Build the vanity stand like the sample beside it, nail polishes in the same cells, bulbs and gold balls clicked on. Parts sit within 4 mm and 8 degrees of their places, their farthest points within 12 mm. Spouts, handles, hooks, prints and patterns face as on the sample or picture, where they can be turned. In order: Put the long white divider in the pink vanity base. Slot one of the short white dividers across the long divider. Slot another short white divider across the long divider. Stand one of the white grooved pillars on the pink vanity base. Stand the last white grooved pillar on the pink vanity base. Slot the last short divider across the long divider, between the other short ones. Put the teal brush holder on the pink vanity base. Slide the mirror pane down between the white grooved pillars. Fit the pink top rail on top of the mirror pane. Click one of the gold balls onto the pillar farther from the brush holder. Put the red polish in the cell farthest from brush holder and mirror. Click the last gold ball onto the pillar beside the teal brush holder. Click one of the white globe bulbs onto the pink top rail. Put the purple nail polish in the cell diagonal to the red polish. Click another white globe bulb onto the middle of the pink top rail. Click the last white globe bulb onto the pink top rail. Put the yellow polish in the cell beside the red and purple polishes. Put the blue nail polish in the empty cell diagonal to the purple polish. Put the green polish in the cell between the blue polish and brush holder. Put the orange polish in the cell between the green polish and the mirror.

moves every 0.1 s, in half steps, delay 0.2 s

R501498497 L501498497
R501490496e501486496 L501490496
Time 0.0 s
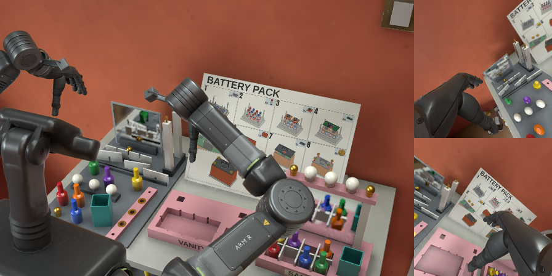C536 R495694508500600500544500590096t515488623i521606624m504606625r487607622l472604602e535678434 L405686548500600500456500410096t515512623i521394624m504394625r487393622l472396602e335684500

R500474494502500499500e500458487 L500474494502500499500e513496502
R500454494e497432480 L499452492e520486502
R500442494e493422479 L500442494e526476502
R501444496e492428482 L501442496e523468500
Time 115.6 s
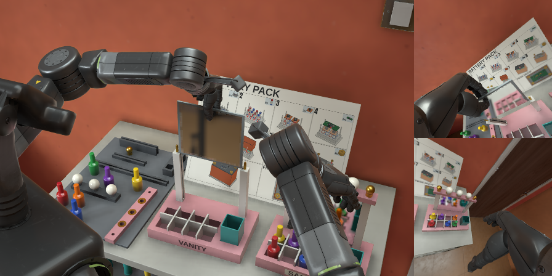C536 R549673428500600499585500553096t515488623i521606624m504606625r487607622l472604602e543653342 L500673511499599511468510406000t515462624i524449625m506447625r490457556l478458551e418643507

L498500501
L497502499
L497504499
L496506499
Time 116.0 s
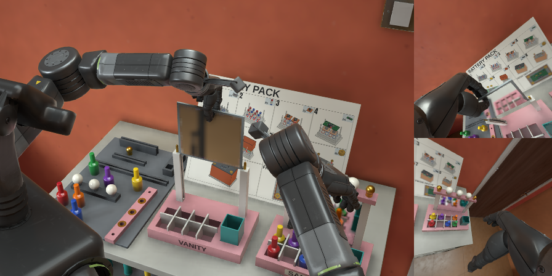C536 R549673428500600499585500553096t515488623i521606624m504606625r487607622l472604602e543653342 L500673511499599511468510406000t515462624i524449625m506447625r490457556l478458551e418643507

L496504501
hold
hold
hold
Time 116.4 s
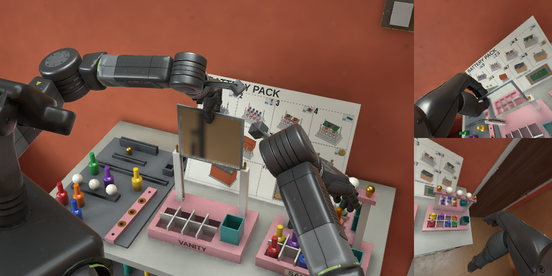C536 R549673428500600499585500553096t515488623i521606624m504606625r487607622l472604602e543653342 L500675511499599511468510406000t515462624i524449625m506447625r490457556l478458551e418644508

L496512499
L496528501
L496542501497500499500
L496546501
L496556501
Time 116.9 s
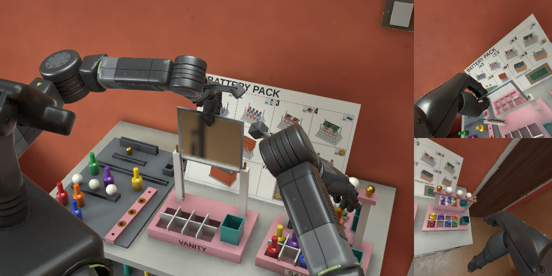C536 R549673428500600500585500553096t515488623i521606624m504606625r487607622l472604602e543653342 L500678511499599511468510406000t515462624i524449625m506447625r490457556l478458551e418646508

L496564499e498528505
L497570499
L497570499
L496572499
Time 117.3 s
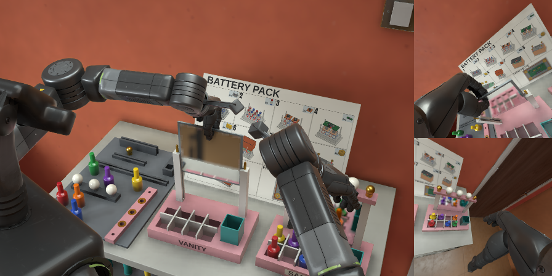C536 R549673428500600499585500553096t515488623i521606624m504606625r487607622l472604602e543652342 L500690511499600510468509406000t515462624i524449625m506447625r490457556l478458551e417652510

L496568499
L498562501t504485495i497510496m500505498
L498554501e503524501
L497538499
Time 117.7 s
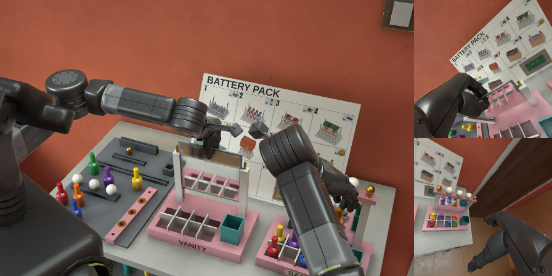C536 R549673428500600499585500553096t515488623i521606624m504606625r487607622l472604602e543652342 L500704511500600510468509406000t515462624i524449625m506447625r490457556l478458551e417659510

L496522499
L496508499
hold
L494504502
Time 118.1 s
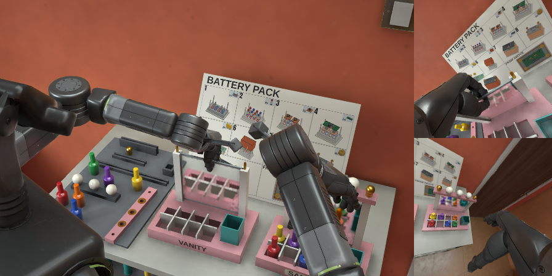C536 R549673428500600499585501553096t515488623i521606624m504606625r487607622l472604602e543653342 L500713511500600510468509406000t516462624i525449625m506447625r490457556l478458551e417663511

hold
hold
L497498499500500500500
hold
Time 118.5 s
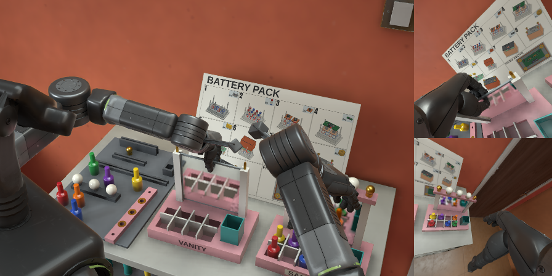C536 R549673428500600499585500553096t515488623i521606624m504606625r487607622l472604602e543653342 L500713511500600510468509406000t516462624i525449626m506447625r490457556l478458551e417664511

L496498501
hold
L497498499
hold
L497498499
hold
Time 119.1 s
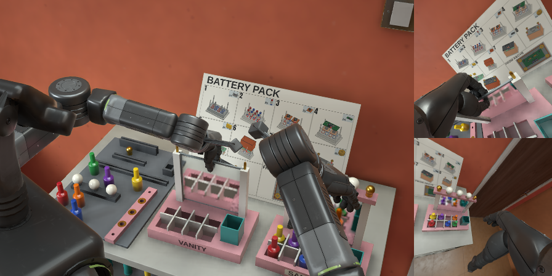C536 R549673428500600499585500553096t515488623i521606624m504606625r487607622l472604602e543653342 L500713511500600510468509406000t516462624i525449626m506447625r490457556l478458551e417664511

hold
Lt501493498i498505498m500503499
Lt501500500i500501500m500501500
Lt500501500i500499500m500499500
Lt500501500i500498500m500498500
Lt500502500m500497500
Lt500502500i500497500m500497500
Lt500508500i500489500m500491500r500502503l500501503
Lt499506500i499490500r500503504
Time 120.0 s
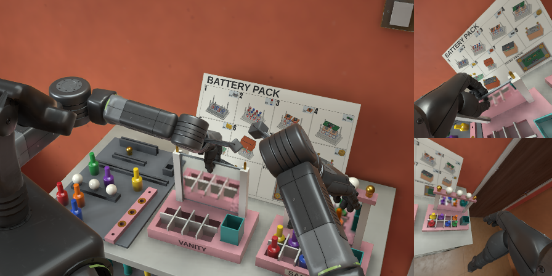C536 R549673428500600499585500553096t515488623i521606624m504606625r487607622l472604602e543653342 L500713511500600510468509406004t516464624i525446626m506445626r490457556l478458551e417664510

Lt499504500r500502506l501502506
Ll501501503
Ll500500503
Lr500500502l500500502
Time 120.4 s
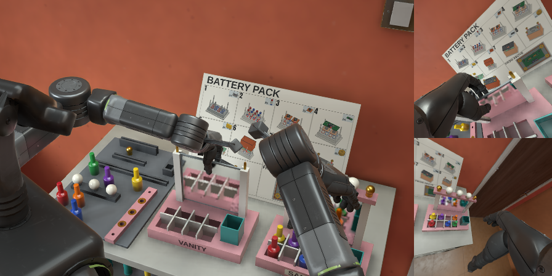C536 R549673428500600499585500553096t515488623i521606624m504606625r487607622l472604602e543653342 L500713511500600510468509406019t515471624i524436626m506436626r490460560l478459554e417664511

L496488501r500500502
L494472502r500500502
L491456499500504500500t500504500i500495500m500495500r500500502l501500501
L488448491498512501500t500510500i500490500m500489500r500500502
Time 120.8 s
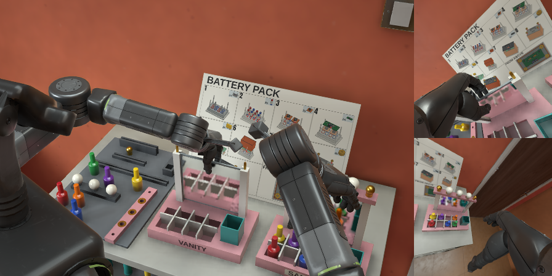C536 R549673428500600499585500553096t515488623i521606624m504606625r487607622l472604602e543653342 L500712511500600510468509406020t515471624i524436626m506436626r490460564l478460558e417663511

L486454484498524501500t500512500i500488500m500488500
L478470476498534501500l500501501
L470488470498540501500
L464498466498540501500e444498520
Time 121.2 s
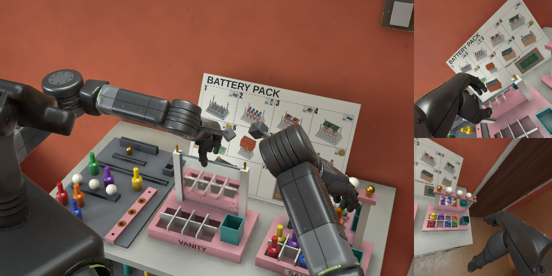C536 R549673428500600500585500553096t515488623i521606624m504606625r487607622l472604602e543653342 L498703509501600509458509410041t515481625i524425626m506425626r490460566l479460559e414659512

L458504466498540501500e439500520
L452510466496540501500e436504517
L448516468496542501500
L445520471496542501500
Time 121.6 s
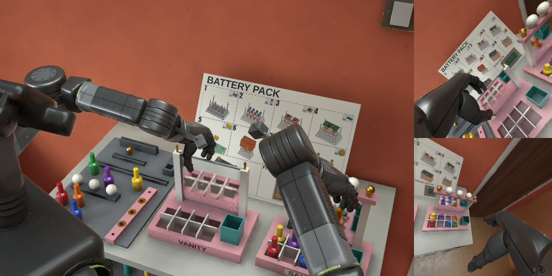C536 R549673428500600499585500553096t515488623i521606624m504606625r487607622l472604602e543653342 L491703502502600508434507425045t515483624i524423626m506423626r490460566l478461560e404659516

L441524477496542501500
L438528482498542501500
L436532489498540501500
L436536493496540501500
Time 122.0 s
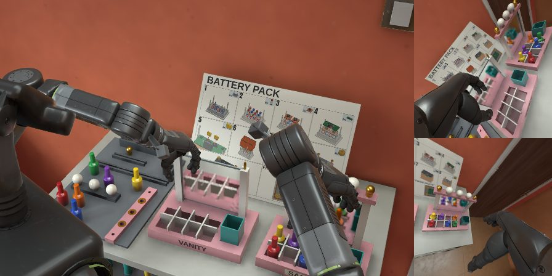C536 R549673428500600499585500553096t515488623i521606624m504606625r487607622l472604602e543653342 L480707497503600505415505448045t515483625i524423626m506423626r490460566l478461560e389662518

L437538502496540501500
L437542508499542503500
L437546514499542503500
L438550518499542503500
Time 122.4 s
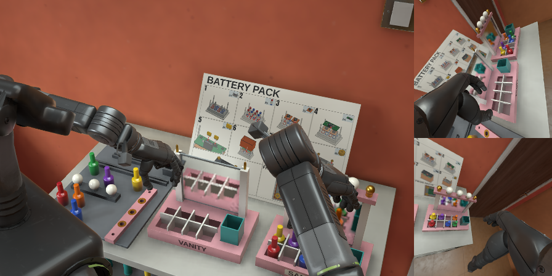C536 R549673428500600499585500553096t515488623i521606624m504606625r487607622l472604602e543653342 L469714496503600503405504470045t515483625i524423626m506423626r490460566l478461560e371666518

L442552523499540503500
L448554527499540503500
L452556532499542503500e465504487
L457556533500542500500e475504490
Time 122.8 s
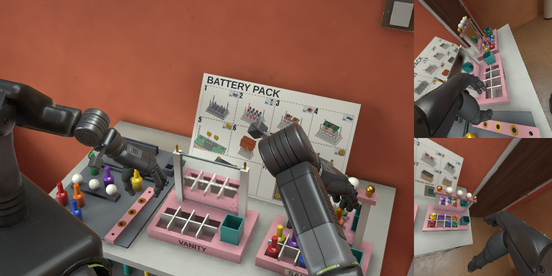C536 R549673428500600499585500553096t515488623i521606624m504606625r487607622l472604602e543653342 L456726500502600501400502502045t515483625i524423626m506423626r490460566l478461560e355668514

L465556532500542500500
L472558527501542502500
L478556521501536502500
L486554514501526502500
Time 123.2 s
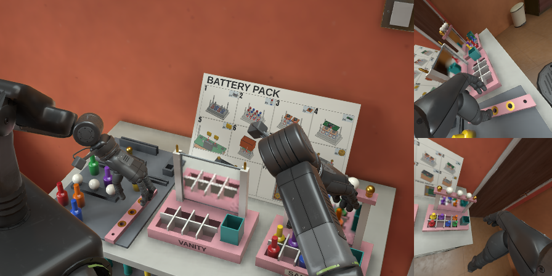C536 R549673428500600499585500553096t515488623i521606624m504606625r487607622l472604602e543653342 L448738507501600500405501530045t515483625i524423626m506423626r490460566l478461560e350669512

L492540507501514502500
L497520503
hold
hold
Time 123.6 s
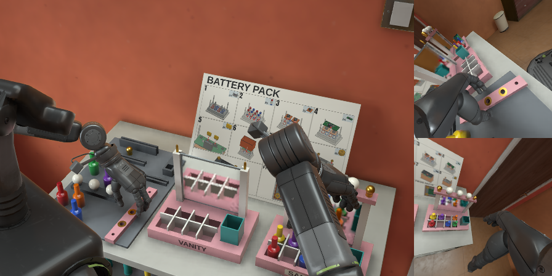C536 R549673428500600499585500553096t515488623i521606624m504606625r487607622l472604602e543653342 L445748509500600499411500545045t515483625i524423626m506423626r490460566l478461560e353674513

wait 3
L501498497
hold
hold
L500498500
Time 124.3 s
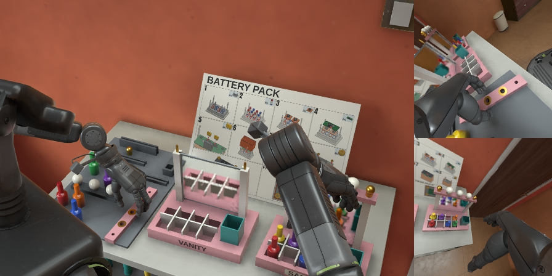C536 R549673428500600499585500553096t515488623i521606624m504606625r487607622l472604602e543653342 L445748509500600500411500545045t515483625i524423626m506423626r490460566l478461560e353674513

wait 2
L499506498
L501516497
L501524497
L500524500
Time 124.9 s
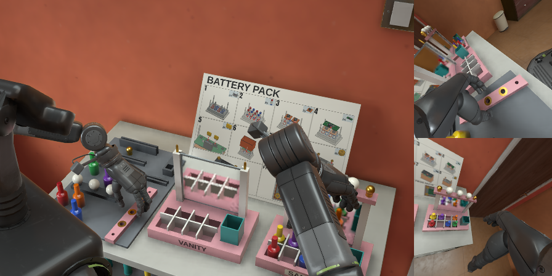C536 R549673428500600499585500553096t515488623i521606624m504606625r487607622l472604602e543653342 L445748509500600500411500545045t515483625i524423626m506423626r490460566l478461560e353674513

L500516500
hold
L499500498502500499500m500499500
Lt500496500i500504500m500503500
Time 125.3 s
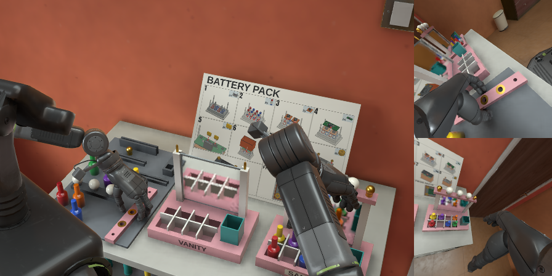C536 R549673428500600499585500553096t515488623i521606624m504606625r487607622l472604602e543653342 L446753509500600500411500545045t515483625i524423626m506423626r490460566l478461560e354676513

Lt500494500i500506500m500505500
Lm500505500
Lt500495500i500507500m500505500
Lt500496500i500507500m500505500
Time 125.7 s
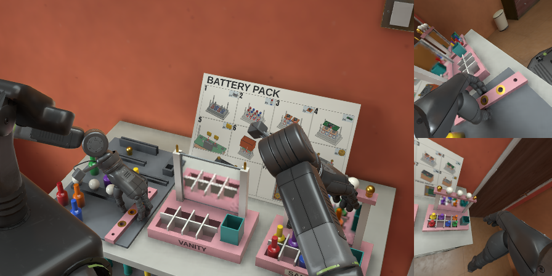C536 R549673428500600499585500553096t515488623i521606624m504606625r487607622l472604602e543653342 L446753509500600500411500545040t515481625i524425626m506426625r490460566l478461560e354676513

Lt500495500i500507500m500505500
Lt500495500i500507500m500505500
Lt500498500i500507500m500505500
Li499504499m500501499
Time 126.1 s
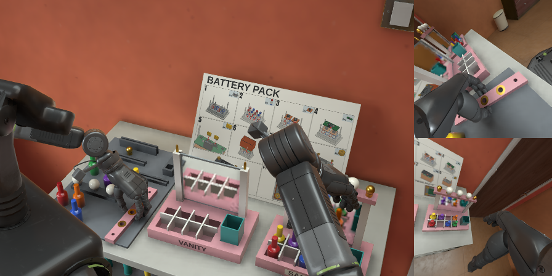C536 R549673428500600499585500553096t515488623i521606624m504606625r487607622l472604602e543653342 L446753509500600500411500545029t515476625i524432626m506431625r490460566l478461560e354676513

Lt501490498i499506498m500503499r500500499l501500499
L496502501t501481495i498508497m500506497r500500497l501500497
Lt502477493i498511497m500509497
L498498501i498511496r500500497l501500497
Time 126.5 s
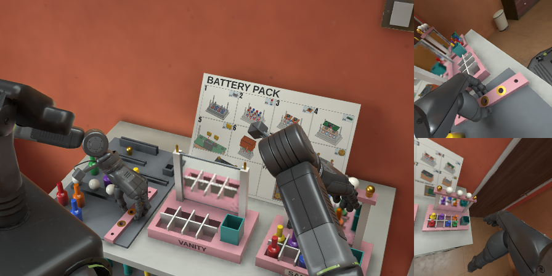C536 R549673428500600499585500553096t515488623i521606624m504606625r487607622l472604602e543653342 L446753509500600500411500545026t515476625i524435626m506434625r490460566l479461559e354676513

L499480498i498512496m499510496r500500497l501500497
L502456495500496500500
L512430487500482500500r500500497l500500498e487468500
L517420477500468500500r500499497l500500498e485462499
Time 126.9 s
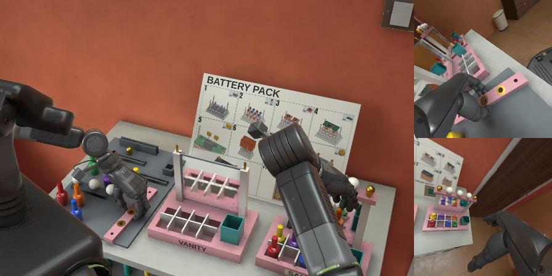C536 R549673428500600499585500553096t515488623i521606624m504606625r487607622l472604602e543653342 L446752509500600500411500545023t515473624i524435626m507435625r490460562l479461556e354676513

L527414469500460500500
L535412466500458500500
L541414466500458500500r500499498l500499499
L547414466500456500500
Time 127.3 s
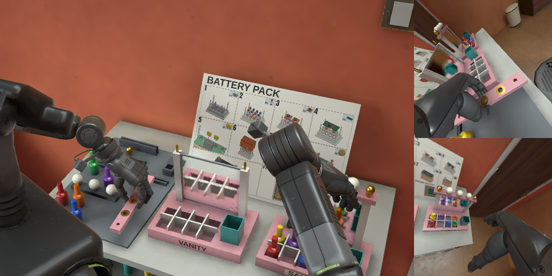C536 R549673428500600499585500553096t515488623i521606624m504606625r487607622l472604602e543653342 L449737505500600500404500528023t515473624i523435626m506435625r490459559l479461553e352669513

L554418468498456501500
L558420473497458499500r499499499l500499499
L559426476499458498500e576468517
L562432482500458500500
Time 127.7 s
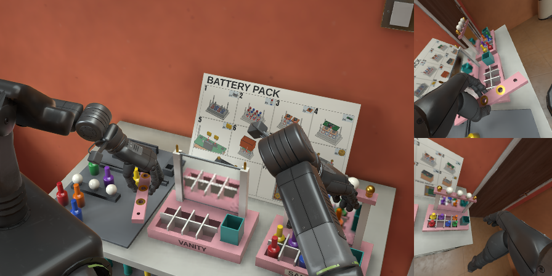C536 R549673428500600499585500553096t515488623i521606624m504606625r487607622l472604602e543653342 L458720499500600501400500499023t515473624i523435626m506435625r490459557l479460552e358665515

L562436490500456500500
L564438496500456500500
L563444505500458500500
L564446511500458500500
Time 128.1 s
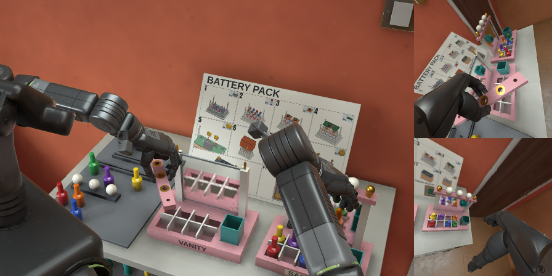C536 R549673428500600499585500553096t515488623i521606624m504606625r487607622l472604602e543653342 L469708496500600500404500474023t515473624i523435626m506435625r490458557l478459551e374658518

L560450519500458500500
L555452523500458500500e572466487
L551454528502458499500e570462481
L548458532502458499500
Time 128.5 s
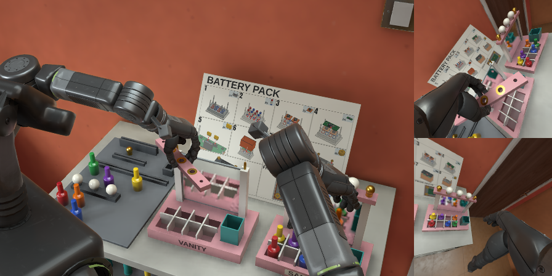C536 R549673428500600499585500553096t515488623i521606624m504606625r487607622l472604602e543653342 L484696498499600500418499443023t515473624i523435626m506435625r490458557l478459551e392652517

L544460533500458500500
L536466536500460500500
L529474534502460499500
L522486530502462499500
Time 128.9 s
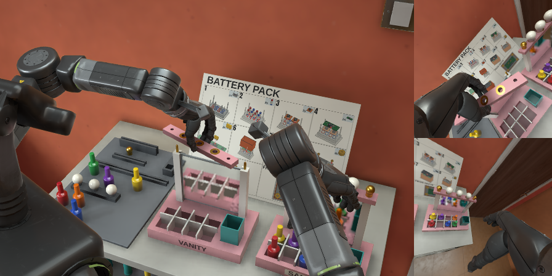C536 R549673428500600499585500553096t515488623i521606624m504606625r487607622l472604602e543653342 L493689503499600500435500424023t515473624i523435626m506435625r490458557l478459551e405646513

L514504521502470499500
L507520512499482498500
L500520506500492500500
hold
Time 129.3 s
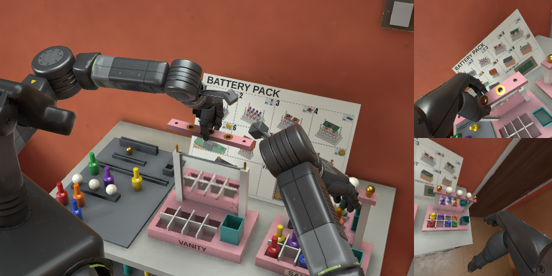C536 R549673428500600499585500553096t515488623i521606624m504606625r487607622l472604602e543653342 L500685510499600500460500408023t515473624i523435626m506435625r490458557l478459551e414644510

L496498499502500499500
hold
hold
L496510501499500498500
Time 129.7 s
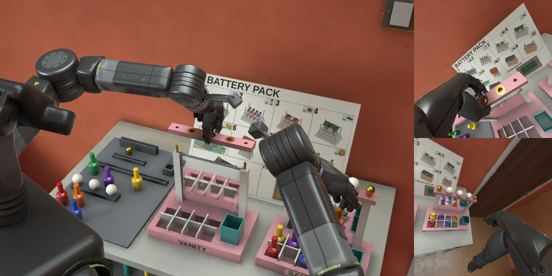C536 R549673428500600499585500553096t515488623i521606624m504606625r487607622l472604602e543653342 L500688511499600500463500407023t515473624i523435626m506435625r490458557l478459551e415645510

L495524504499500496500
L493538505498500494500e484516510
L491538505497500492500
L492532503
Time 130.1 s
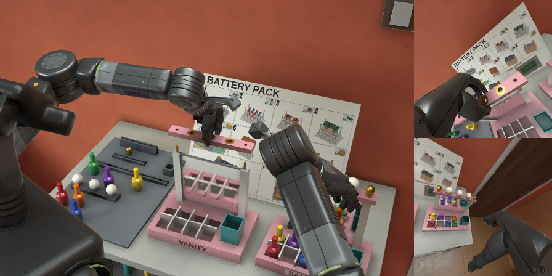C536 R549673428500600500585500553096t515488623i521606624m504606625r487607622l472604602e543653342 L500691511500600500463500407023t515473624i523435626m506435625r490458557l478459551e414647510

L496522499
L497512499
L497508499
L496508501
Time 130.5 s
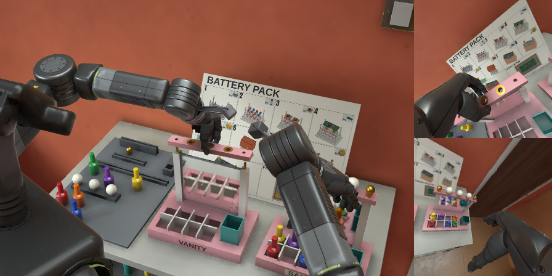C536 R549673428500600499585500553096t515488623i521606624m504606625r487607622l472604602e543653342 L499697511504600499463500407023t515473624i523435626m506435625r490458557l478459551e412650512

L496510501
L500506500
L503502497
L505502496501498502500
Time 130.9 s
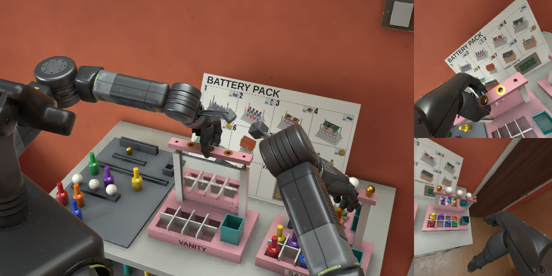C536 R549673428500600500585500553096t515488623i521606624m504606625r487607622l472604602e543653342 L500700511504600499463500407023t515473624i523435626m506435625r490458557l478459551e412651512

L504502499
L502502499501500504500
L499504498504500505500
L497506499
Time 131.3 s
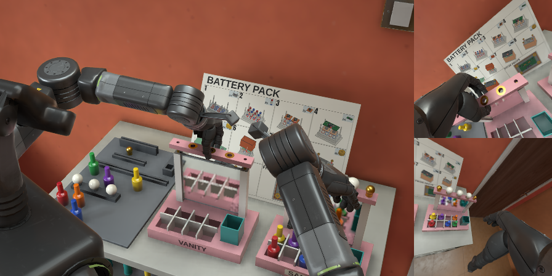C536 R549673428500600499585500553096t515488623i521606624m504606625r487607622l472604602e543653342 L501701511503600499464500407023t515474624i523435626m506435625r490458557l478459551e414652511

L497506499501500502500
hold
L497500499
hold
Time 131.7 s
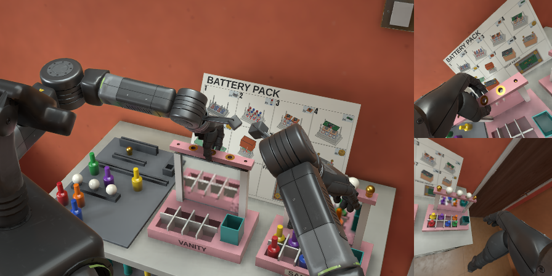C536 R549673428500600499585500553096t515488623i521606624m504606625r487607622l472604602e543653342 L501702511500600501464501407023t515474624i523435626m506435625r490458557l478459551e415652511

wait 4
L496496499
hold
hold
L496498501
hold
hold
L496504499t503468488i498517495m499514495r500499500l500499500
L496512499499498498500t505458481i497522492m499519492
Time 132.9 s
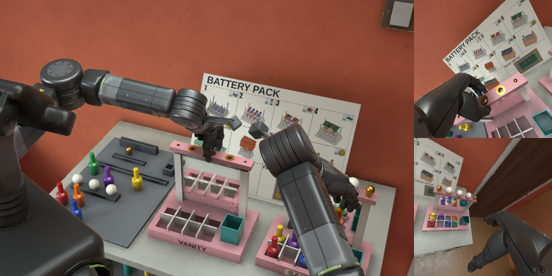C536 R549673428500600499585500553096t515488623i521606624m504606625r487607622l472604602e543653342 L501703511500600500464500407023t515474624i523435626m506435625r490458557l478459551e415652511

L496518499t505458480i497523491m499520491
L495522498t505458480r500500499
L495526498
L495530498
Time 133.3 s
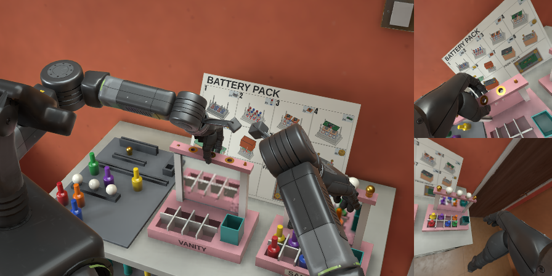C536 R549673428500600499585500553096t515488623i521606624m504606625r487607622l472604602e543653342 L501704511500600500464501407022t514473624i523436626m505435625r490457557l478458551e415653511

L493534498
L492538496
L493540498
hold
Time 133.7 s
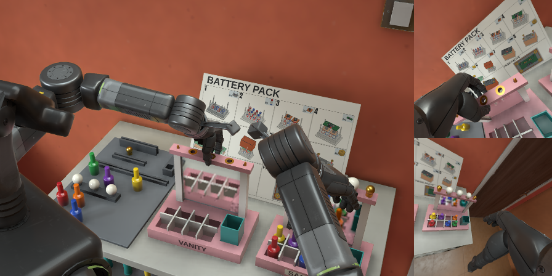C536 R549673427500600500585500553096t515488623i521606624m504606625r487607622l472604602e543653342 L500705511502600501465502406022t514472624i523436626m505435625r490457556l478458551e415655511

hold
L496518501497500503500t505464485i498520493m501517493r500499500e502500499
L497502503498498501500t504474492i499514496m501512496e500494500
L499500503t501491498i499505499m500504499r500500499e502496499
Lt499500500i499499500m499500500r500501500e502500499
